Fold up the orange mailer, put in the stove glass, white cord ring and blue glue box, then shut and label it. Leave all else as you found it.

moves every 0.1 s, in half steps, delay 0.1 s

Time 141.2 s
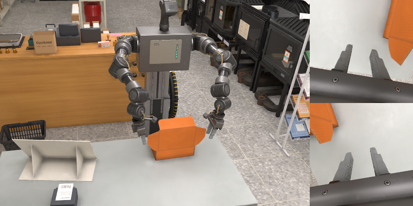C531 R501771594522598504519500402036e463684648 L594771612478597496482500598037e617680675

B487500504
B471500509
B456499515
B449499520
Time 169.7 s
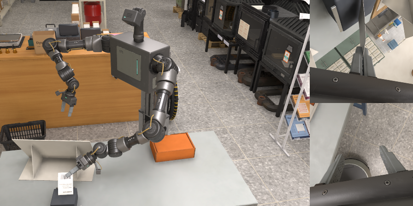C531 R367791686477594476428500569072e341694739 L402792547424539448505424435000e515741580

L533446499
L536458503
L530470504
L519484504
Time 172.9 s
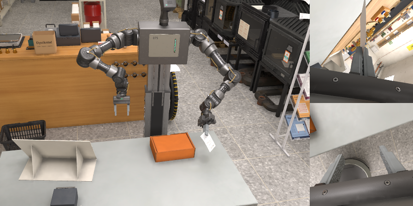C531 R460790687503594466400500491072e404694702 L593782628490539409553424462000e647737732

hold
hold
hold
hold
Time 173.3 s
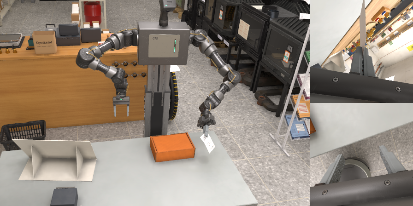C531 R460791686503594466400500491072e404694701 L593783627490540409553425462000e647737732

hold
hold
L444508520500522500500 B500500500
L387514544500546500500
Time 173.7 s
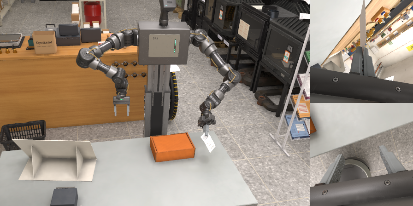C531 R460791685503594466400500491072e404694701 L590783628486539409551424459000e647737732

L356518560500558500500
L358516561500558500500e483500482
L357518563500558500500e476496474
L361518561500558500500
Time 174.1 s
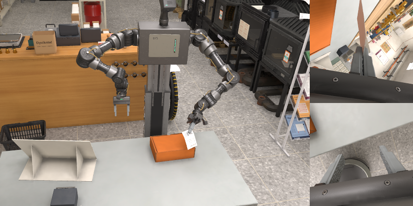C531 R460790686503594466400500491072e404694701 L561787641452540422531424443000e644738730

L376516554500552500500
L403512544502542501500
L446506528502524501500
L479500511500510500500
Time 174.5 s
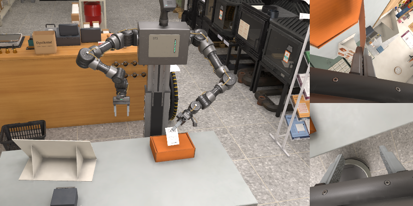C531 R460791686503594466400500491072e404694701 L541790650432540439514425436000e638739725

hold
hold
hold
L500516500
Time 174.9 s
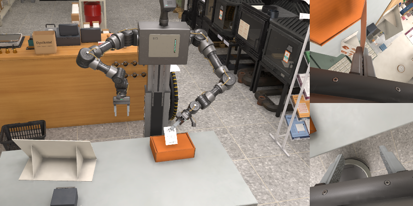C531 R460791686503594466400500491072e404694701 L541790650431540439513424436000e638738725

L500530500
L499532502
L501522503
L499524513
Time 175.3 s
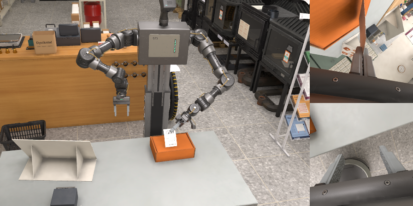C531 R460791686503594466400500491072e404694701 L541795650431540440513424436000e636741726

L494530525
L493534531502500501500
L493536526504500500500
L496532519506500501500
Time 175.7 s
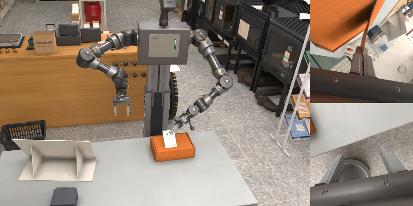C531 R460791686503594466400500491072e404694701 L540801655431540440513425435000e635745729

L497526512508500502500e494504499
L500520507508500502500
L498512503506500501511
L498506503
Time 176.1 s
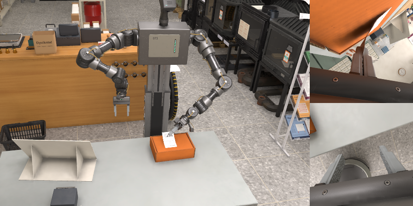C531 R460791686503594466400500491072e404694701 L539806657430542442514429431002e633746729

L499498502500500500520
L502496501500500500500
L502496501
L498498511506500501500
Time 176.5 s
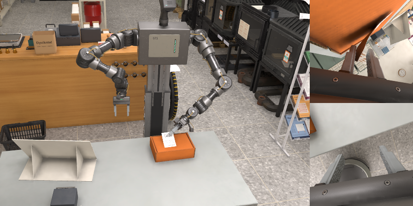C531 R460791686503594466400500491072e404694701 L540806657430543442514429431022e634746729

L493500524512500503500
L492500533519500504500
L493502535521500503500
L493500535521500503500
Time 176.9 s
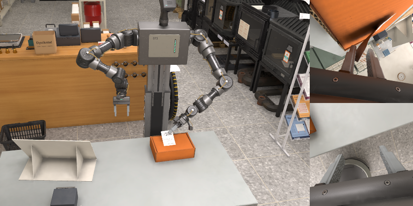C531 R460791686503594466400500491072e404694701 L538806663429547447516438423022e636745729

L492500537519500504500
L491496534512500503500
L490490532505502499503
L494472517503510488500
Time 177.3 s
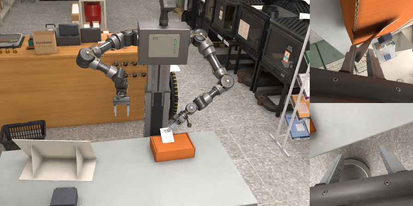C531 R460791686503594466400500491072e404694701 L536805670429551452517446418022e638745730

L496460502502520473500
L499472486497532451500
L499498478487544432500e446406400
L500512472482550421500e418406397
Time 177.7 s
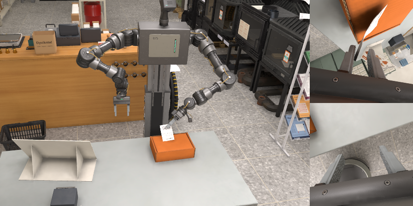C531 R461791686503594466400500491072e404694701 L536800669438570463483443420025e634731717

L504512470480552418500e397406403
L507512469480552418500e379418418
L510508468478552417503e366422431
L510506468480552418500e352434448
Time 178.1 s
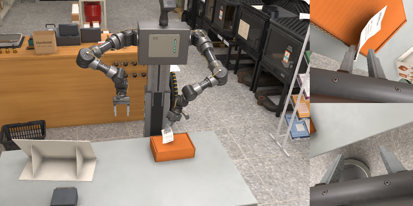C531 R460791686503594466400500491072e404694701 L537803663472590468429458444025e612715701

L509502466480550420500e346448465
L506500466482544429500
L505498473486536442500
L505498484491520464500
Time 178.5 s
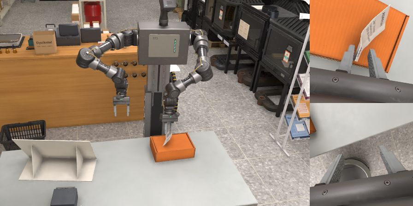C531 R460791686503594466400500491072e404694701 L538804656505591460404494474028e586707696

L504498493495508485500
hold
hold
hold
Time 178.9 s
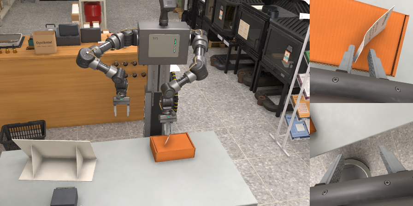C531 R461791686503594466400500491072e404694701 L539803656510590457403500478028e582707697

hold
hold
L496500502
hold
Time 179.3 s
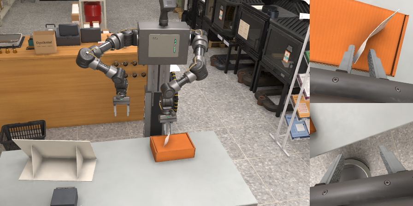C531 R460791686503594466400500491072e404694701 L538803656510590457403500478028e582707697

hold
hold
hold
hold
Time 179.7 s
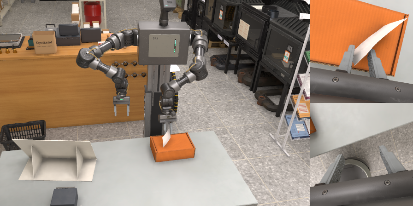C531 R460791686503594466400500491072e404694701 L538804656510590457403500478028e581707697

hold
L502500501
L502500501500500500492
L500500500500514493500
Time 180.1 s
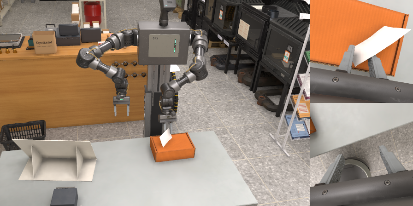C531 R460791686503594466400500491072e404694701 L538804656510590457403500478028e582707697

L500500500500534481486
L500500500499548474500
L502500501501552471495e493496500
L502498501501554471500
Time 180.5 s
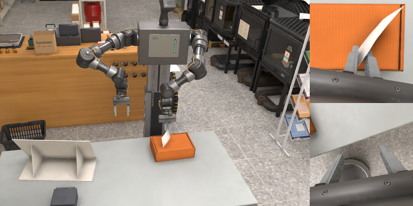C531 R460791686503594466400500491072e404694701 L538804656511588454401515506008e579705697

L502498501501554471500e502504501
L500498500500554472500
L502500501500552472500e509508501
L500500500499540478500
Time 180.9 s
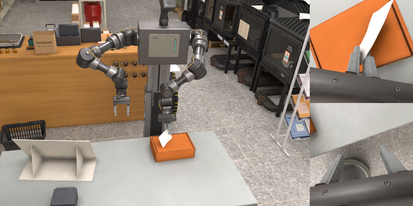C531 R460791686503594466400500491072e404694701 L539803656511586451416534542008e579705697

L502500501499520490503
L500500500499506497503
L500500500500500500503
L500500500500500500497
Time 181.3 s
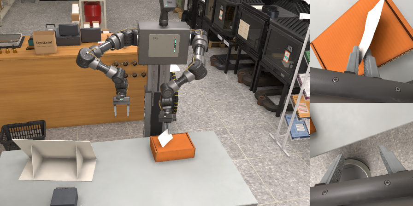C531 R460791686503594466400500491072e404694701 L539804656510586449422539549011e580705697

hold
hold
hold
hold
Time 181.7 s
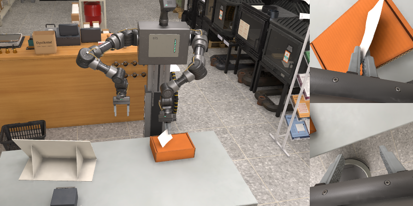C531 R460791686503594466400500491072e404694701 L539803656510586449422539549006e580705697

hold
L503498499
hold
hold
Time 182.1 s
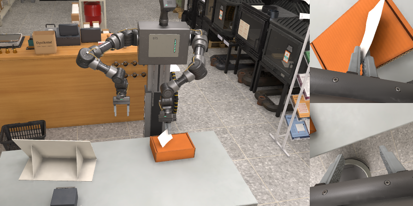C531 R460791686503594466400500491072e404694701 L539803656510586449422539549006e580705696

L500500500497500501500
L500502500484508511500
L501504503469516521500
L504504505458520526500e586520501
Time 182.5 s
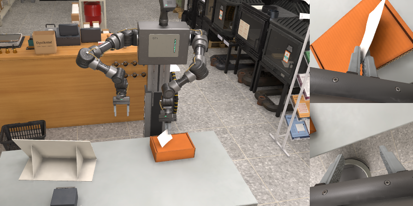C531 R460791686503594466400500491072e404694701 L539804656502580440422538549006e586706696

L506502506458520526500
L509502505463516522500
L503500502471514517500e504490498
L498502503476514516500e520518505
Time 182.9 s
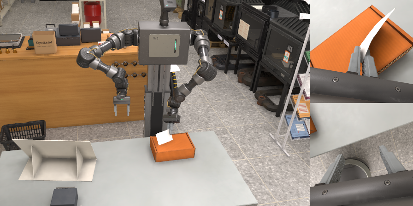C531 R461790686503594466400500491072e404694701 L540804656483562423422539549006e594707696

L496500502479514515500e556558520
L503502502477512514500e572592536
L509500501475510515500e559598545
L507500500474512517500e538592546
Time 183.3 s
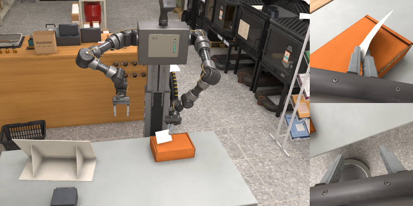C531 R460791686503594466400500491072e404694701 L540804657471548417422538549006e606722702

L503500499470514519500e524590549
L500500500475512515500
L499500502483508509500e502540524
hold
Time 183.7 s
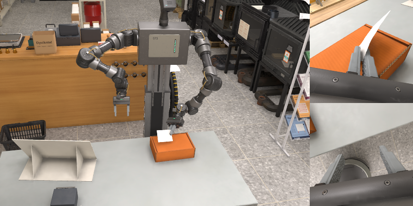C531 R460791686503594466400500491072e404694701 L540804657461531413422538549006e609735709

hold
hold
hold
hold
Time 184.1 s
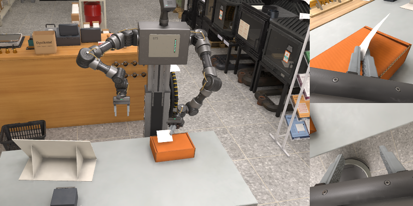C531 R460791686503594466400500491072e404694701 L540804657460530413422538549006e609735710

L500500500500500500495
hold
hold
hold
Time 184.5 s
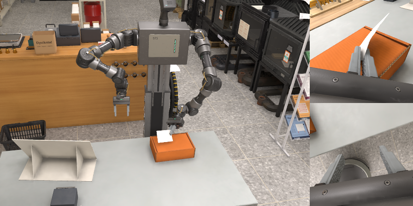C531 R460791686503594466400500491072e404694701 L540804657460530413422538549000e609735710

hold
hold
L500492500
L500470500e525492501
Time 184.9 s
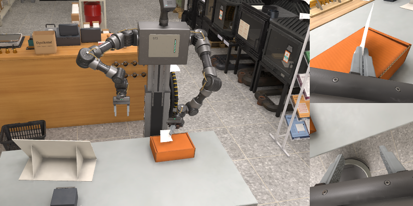C531 R460791686503594466400500491072e404694701 L540804657460530413422538549000e609735710

L500456500e537490504
L500468500e526496504
L500488500
hold
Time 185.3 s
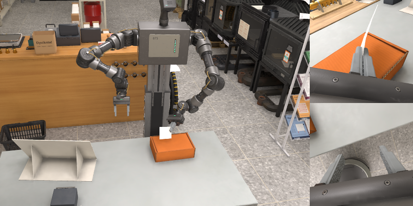C531 R460791686503594466400500491072e404695701 L540798657460530413422538549000e614734710

hold
hold
L504480498517486526500e539512521
L509460493534474556500e571528545
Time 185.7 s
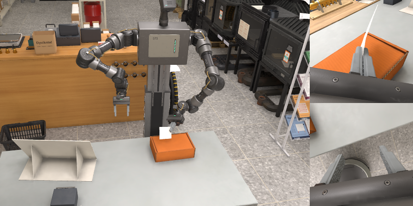C531 R460791686503594466400500491072e404694701 L540797657461531413418532548000e616735711

L512458491543466572500e574530552
L512474491541468571500e550520537
L511488490542468570500
L509494489544468571500
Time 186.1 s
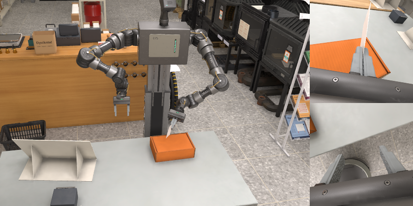C531 R461790686503594466400500491072e404695701 L543791655464539415407475528000e628739720

L508496491542468570500
L507498492542466570500
L509498493544466571500
L507498492543468572500
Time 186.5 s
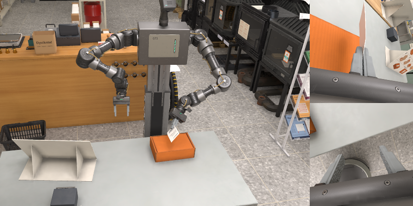C531 R460791686503594466400500491072e404695701 L544791653462546420429430493000e632743725

L508498491544468571500
L508498491544466571500e512510519
L505496491542466570500
L507496492542468570500
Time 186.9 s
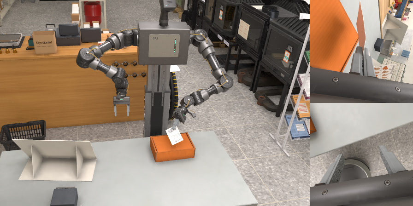C531 R460791686503594466400500491072e404694701 L545790651457550425476413457000e635746730

L506494494537472562500
L506496494531476549500
L502498497519486530500
hold
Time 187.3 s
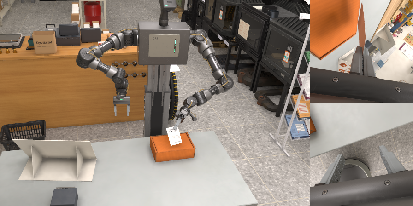C531 R460791686503594466400500491072e404694701 L546789650451550428514423438000e636748733

hold
hold
R538500464498480499492 L482510499496510507500
R574500428495462497485 L469520498494518513500
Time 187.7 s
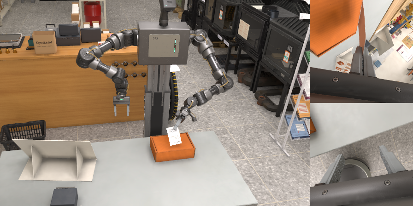C531 R463791684505594466401500486068e405695701 L545790649449548429514423438000e635749733

R593500407494452494500 L475530499498514511500
R595500405494450494492e542504474 L493530500500506504500
R595498408494450494500e549500469 L496532514
R595496408492450493492e556504469 L493532526
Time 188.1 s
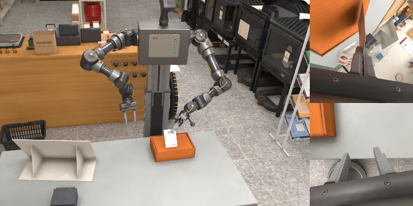C531 R481791664519592467411502454049e414696695 L542796650442545432514423438000e633751734

R593498411492450493500e561506469 L493536531
R594500414494450494493 L496538526
R599502417494450494500 L496538519
R602510428494454494495 L497534512
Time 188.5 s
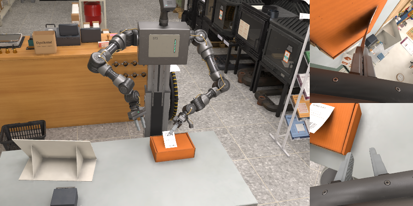C531 R500791647533590473432503426034e428697688 L541804655442545432514423438000e631755738

R612522450494460494500 L498528511502500501500
R620532472493464496495 L500522507504500500500
R624538484493466496500 L500510504
R621538484495466497496
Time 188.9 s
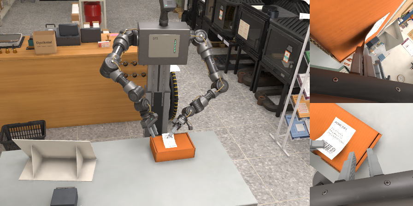C531 R523797639543588479455501411024e449703683 L540808657442546433514424436000e630757739

R609536486497470498500
R586528489497476498500 L500500500
R551518496497486498500
hold
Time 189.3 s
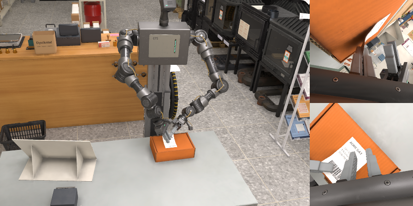C531 R541803636547587486471500404020e469710684 L540808657442546433514424436000e630757739

hold
hold
hold
hold
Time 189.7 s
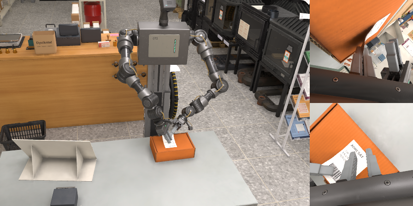C531 R541803636547587485471500404020e469710684 L540808657442546433514424436000e630757739

R503500499
R504500498
hold
hold
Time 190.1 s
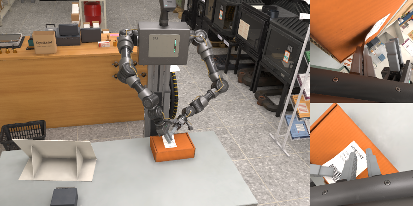C531 R542803636547587485471500404020e470710684 L540808657442546433514424436000e630757739

hold
R505514508
R510526515
R512534519501500498500
R511532516
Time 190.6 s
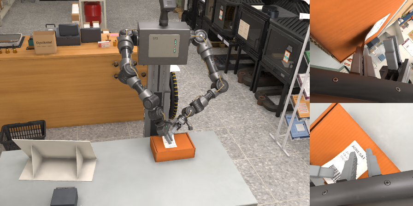C531 R543806638547587485471500404020e471713685 L540808657442546433514424436000e630757739

R507530511
R502522504
R500516500
R498512499
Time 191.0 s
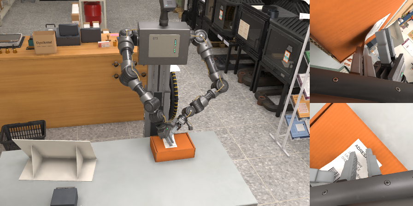C531 R544812640548587486471500404020e473717687 L540808657442546433514424436000e630757739

R500510500
R499510502 L499500502500500500510
L499498502500500500509
L499498502500500500518
